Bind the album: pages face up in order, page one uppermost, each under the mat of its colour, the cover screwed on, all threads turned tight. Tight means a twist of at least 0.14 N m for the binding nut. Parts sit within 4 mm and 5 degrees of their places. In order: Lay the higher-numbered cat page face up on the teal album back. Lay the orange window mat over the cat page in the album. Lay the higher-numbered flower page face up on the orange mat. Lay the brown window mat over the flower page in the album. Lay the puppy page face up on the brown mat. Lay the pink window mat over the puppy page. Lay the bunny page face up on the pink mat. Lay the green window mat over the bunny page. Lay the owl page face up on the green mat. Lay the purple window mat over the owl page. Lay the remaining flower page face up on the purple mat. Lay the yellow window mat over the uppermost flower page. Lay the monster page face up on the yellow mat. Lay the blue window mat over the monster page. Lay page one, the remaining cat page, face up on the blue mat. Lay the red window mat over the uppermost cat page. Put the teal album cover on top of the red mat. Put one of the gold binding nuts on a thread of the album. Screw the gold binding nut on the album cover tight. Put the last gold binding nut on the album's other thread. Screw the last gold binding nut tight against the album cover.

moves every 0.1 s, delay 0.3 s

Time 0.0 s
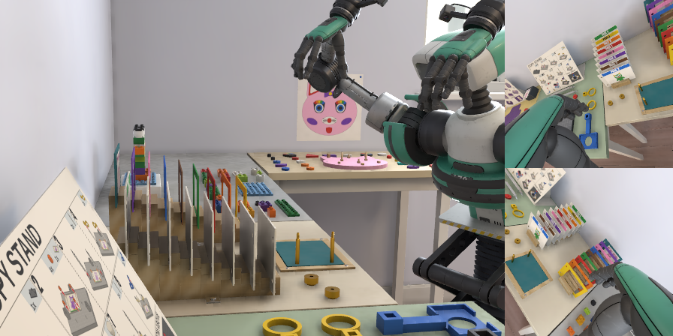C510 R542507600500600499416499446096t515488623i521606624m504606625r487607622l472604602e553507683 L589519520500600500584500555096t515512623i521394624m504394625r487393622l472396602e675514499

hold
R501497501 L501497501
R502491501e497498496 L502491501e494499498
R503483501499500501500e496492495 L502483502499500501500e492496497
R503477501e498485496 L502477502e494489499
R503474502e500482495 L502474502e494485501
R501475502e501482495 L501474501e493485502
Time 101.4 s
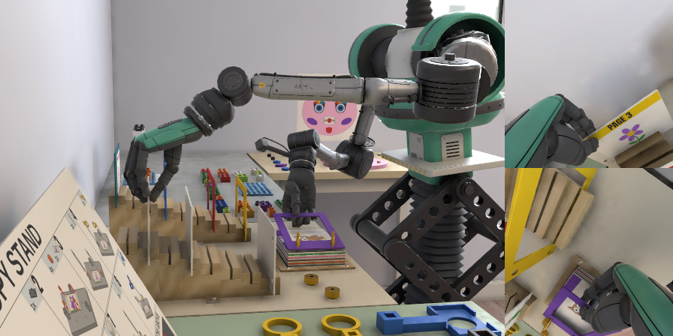C510 R524583564501524403483596523000t515539624i521553626m504552625r488550622l473550609e573569673 L461555482483598496597517517000t515461624i521447624m504447625r487447622l472449609e577511484

R500503504511502495500t499499500i500502500m500503500r500503500l500503500 L499458500503509493500t501485494m501504498r500502499
R499504507t500498500i500503500m500504500r500503500l500504500 L501451501502505496500
R498506510t500497500i500503500r500503500 L502446502i499509496r500499500
R498507512t500499500 L504445504500500499500e493478503
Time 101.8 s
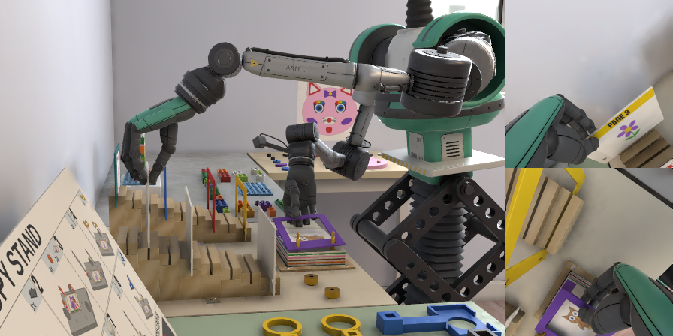C510 R524585565500540408493591540003t515537624i521555626m504554625r487552622l473552609e568569667 L461544482493600501600507506000t516460624i521447625m504448625r488450621l472450609e572507486

R497500513499500502500t500498500i500505500m500504500r500505500l500505500 L511456512500500495500
R495487514496499506500t500498500m500504500r500508500l499509500 L523476523501500490500
R493478510493497510500l500507500 L531496532502500486500
R492475505491496513500m500502501l500505500e499496518 L533510534503500485500
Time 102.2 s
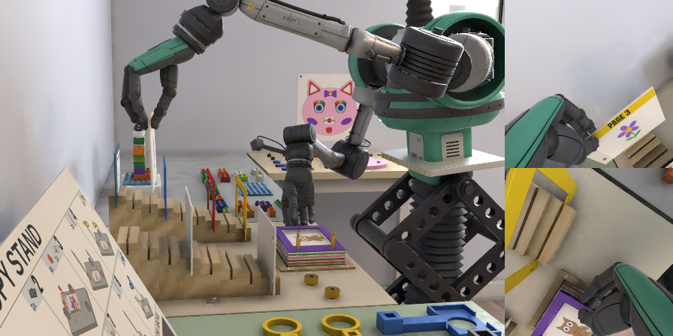C510 R523587570500540408492591540008t515535624i521559626m504558625r487555622l473556609e569568671 L463522484497600502600503504000t516460624i521447625m504448625r488448621l472450609e569498487

R491476501490496514500t500499500 L534517535503500485500
R491477499490497515500 L534520536503500485500
R491477497490497515500 L533520536504500485500
R491477497490496515500 L534521536504500484500e504502498
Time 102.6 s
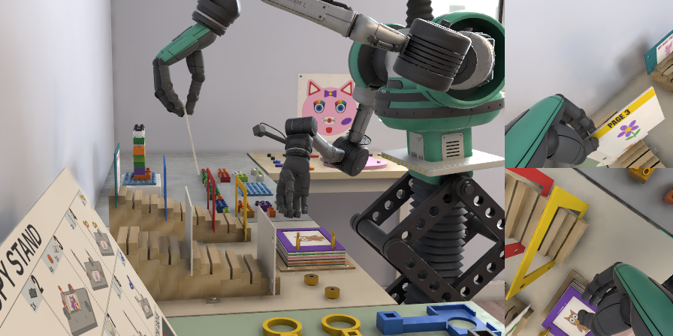C510 R519577573499529404474592528014t515533624i521562626m504561625r487562622l473564609e570567679 L477524499517598505598483504000t516460624i521447625m504448625r488448621l472450609e572498485

R491477498489496515500 L534521536503500484500
R491478498489497515500 L534521535503500484500
R491477498489497515500 L532520534503500485500
R491477498489497515500 L530518531503500487500
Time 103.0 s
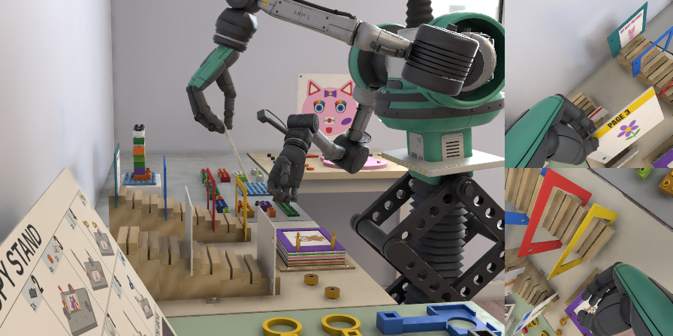C510 R515566572499514401452587513014t515532624i521562626m504561626r487562622l473564609e571566683 L493532514538592510592462503000t516460624i521447625m504448625r488448621l472450609e574500484

R491478497490496514500 L525515526503500489500
R491479497491496514500e493495508 L518512518502500491500
R492482498492497512500e493495507 L511507511501500495500
R494487498493498509500e496496505 L505503505
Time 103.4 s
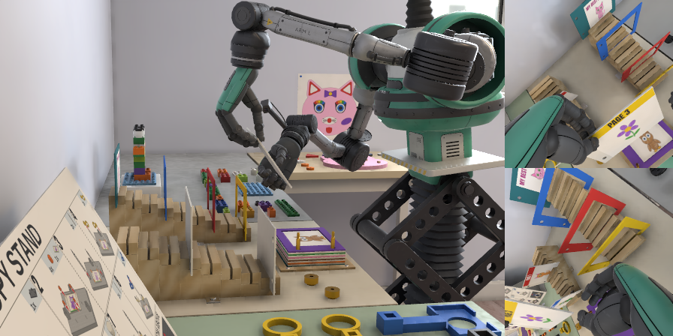C510 R511556570503499400434575497014t515532624i521562626m504561626r487562622l473564609e571565686 L506539527554583513584445501000t516460624i521447625m504448625r488448621l472450609e574502484

R497491499495499505500e498498502
R499496500498500502500e499499501
hold
hold
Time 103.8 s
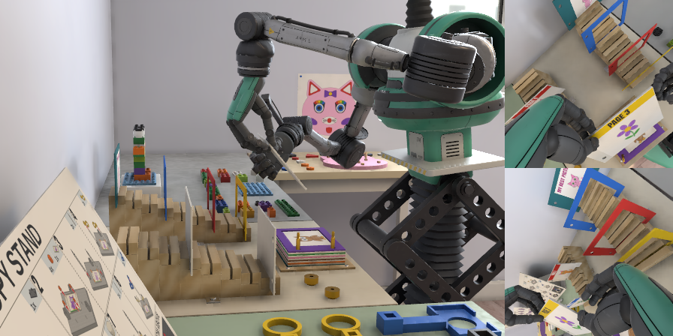C510 R509550570507490401424564488014t515532624i521562626m504561626r487562622l473564609e569563688 L509541530558580514581442501000t516460624i521447625m504448625r488448621l472450609e574503484

R503498495501501500500
R506496490501503501500
R505496486
R503497484t500502501i500496500m500497500r500497500l500498500
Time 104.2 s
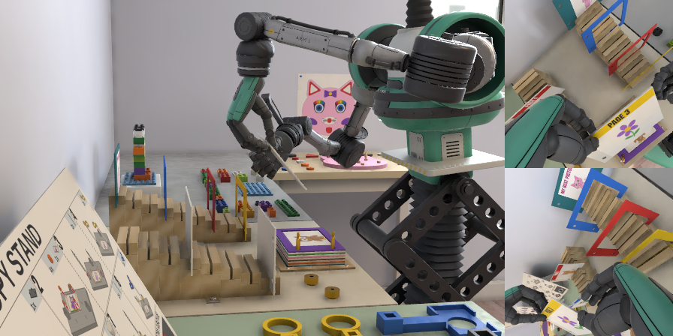C510 R509549569507490401424564489014t515532624i521562626m504561626r487562622l473564609e569564687 L509541530558580514581442501000t516460624i521447625m504448625r488448621l472450609e574503484

R501498486t500505501i500494500m500494500r500495500l500496500
R501499491t500505500i500493500r500495500l500496500
R501499496t500507499i500493499m500494499r500495500l500496500
Rt500507499i500494499m500494499r500495500l500496500
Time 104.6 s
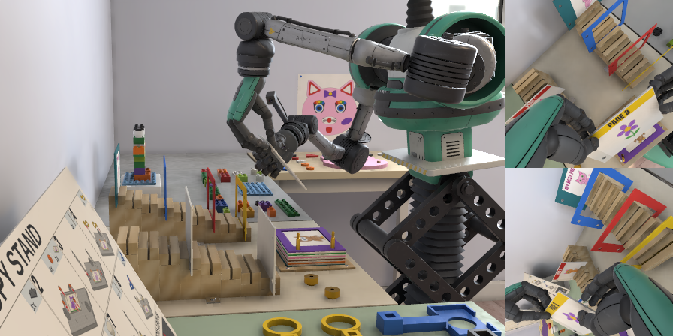C510 R510548563505491401423563491010t515534625i521559626m504559626r487560622l473562609e570567680 L509541530558580514581442501000t516460624i521447625m504448625r488448621l472450609e574503484

Rt500504500i500497500m500495500r500495500l500496500
Rt501506498i500496499m500500499r500493500l500492500 Lt500489496i499507498m500503499
Rt502513495i500493497m501499498 Lt500496499i500502499m500501500
Rt502518492i499490495m501497497r501497499 L499499500t500501500i500499500m500499500r500499500
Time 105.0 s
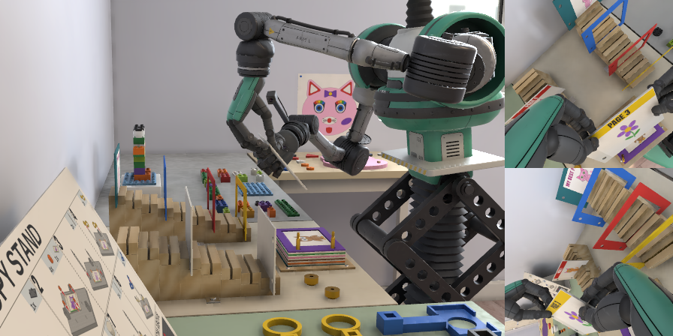C510 R511548562505491401423563491000t515538625i521553626m504553626r487553622l473557609e570567679 L509541530558580514581442501000t516460624i521447625m504448625r488448621l472450609e574503484

Rr501497498 L497496500t500501500m500499500r500498500l500498500
R500500500t501517493i499489496m500496499l500499500 L495493500t500502500i500499500m500498500r500497500l500497500
R501502500501501498500i499488496r500498499l500499500 L492489500t500502500i500498500m500497500r500497500l500496500
R503504501502501495500t501516494 L489487503499499503500t500505500i500495500m500493500r500493500l500494500
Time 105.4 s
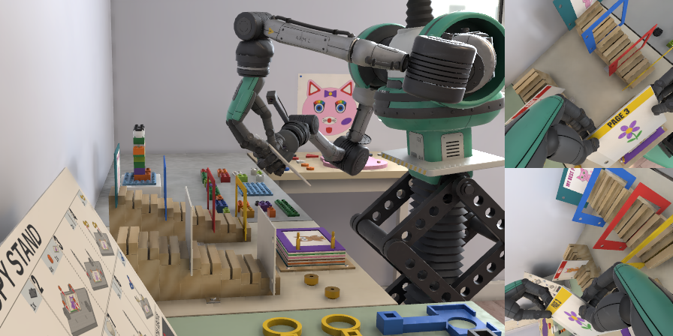C510 R511548562505491401423563491000t516540624i521554626m504553624r488550622l472550609e570567679 L508540530558580514581442500002t516462624i521445625m504447625r488447621l472449609e574503485

R507507501503500491500i499488495 L490495513498499509500i500495500r500493500l500492500
R510512502504500487500 L494507523497499514500t499503500l500493500
R511514502505501485500 L498515527496499516500t499502500i500498500m500498500r500497501l500494500
R511514502505501485500 L500517528496499517500l500496500e508503496
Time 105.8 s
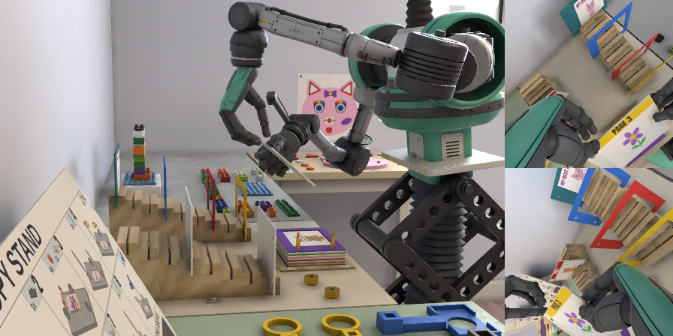C510 R512550562503493400428569493000t515540624i521553626m504552625r487550622l472549609e571568678 L504537532553584513584446502011t516466624i521440625m504441625r488441621l472442609e571502486

R511513501505500485500 L500518528496499517500
R511513501505500485500e498501497 L500517528497499517500
R510514502505501484500 L500518529497499517500
R510514502505501484500 L500519529496499516500
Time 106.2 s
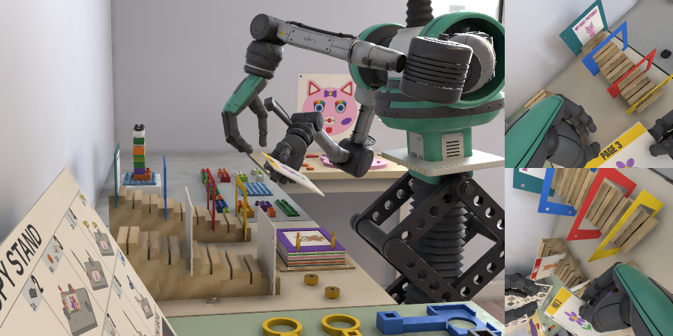C510 R516556563501500400445584499000t515539624i521553626m504552625r487550622l472549609e573568676 L502544544531595508595469506014t515468624i521439625m504439625r488438622l472436609e573504485

R510514502505500485500 L500519529496499516500
R511516501505500485500 L500519528497499517500
R510519501505500486500 L499518527497499517500
R508522501504500489500 L498518525497499515500
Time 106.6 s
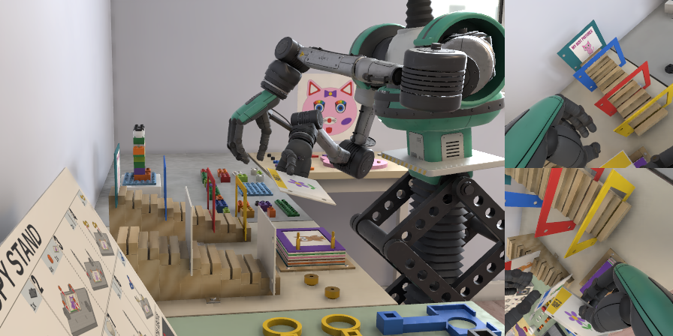C510 R521563563501507400466594506000t515539624i521553626m504552625r487550622l472549609e573569674 L501552556507600503599493508015t515468624i521438625m504439625r488438622l472436609e571508487

R504520501502500493500 L494517518497499511500e488512510
R501515501 L492515511498499507500e491508508
R500507500 L494508504
R501502500 L498503501500500501500
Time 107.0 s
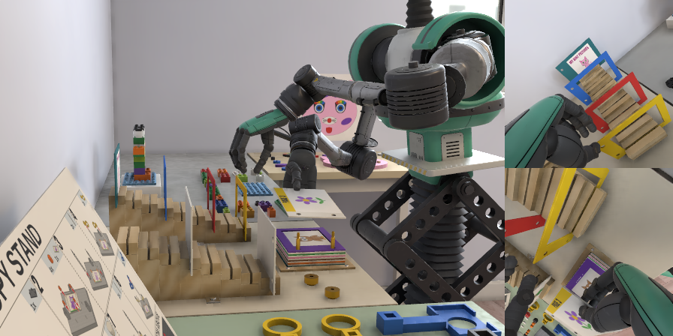C510 R524572564502512401482598511000t515539624i521553626m504552625r487550622l472549609e575570673 L500560566486599498599514509015t515468624i521438625m504439625r488438622l472436609e566515491

hold
R500500500
R500501500
R500505501501501498500 L500504500
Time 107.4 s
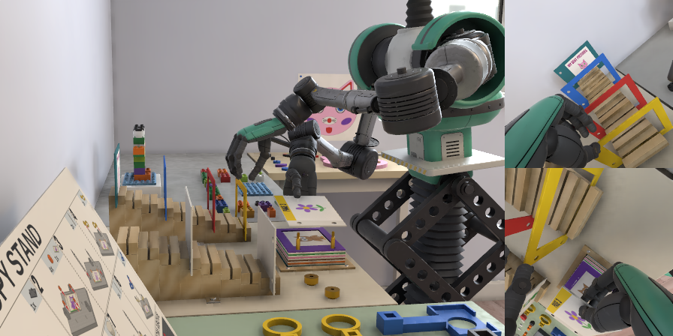C510 R524574564502512401483598511000t515539624i521553626m504552625r487550622l472549609e576570673 L498562568483598498598518509015t515468624i521438625m504439625r488438622l472436609e565516492

R500510501501501496500 L500508500500501500500
R499510501 L499511500
R500508500 L499512500t500497500i500502500m500502500r500503500l500502500
R500509500 L499511500t500495500i500505500m500504500r500505500l500505500
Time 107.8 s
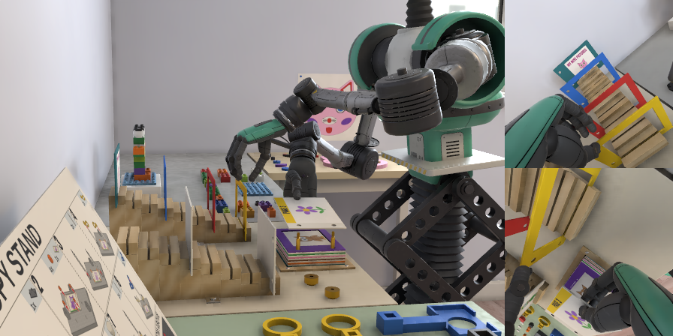C510 R524576564502512401486598512000t515539624i521553626m504552625r487550622l472549609e576570673 L498564568483598498598517509015t515468624i521438625m504439625r488438622l472436609e565517492

R500510500 L499509500m500504500r500506500
R500508500503500500500 L500506500t500496500i500505500m500505500r500506500l500505500
R500505499505500501500 Lt500496500i500505500m500505500r500506500l500505500
R500502498506500501500 L500500500t500496500i500505500m500505500r500505500l500505500
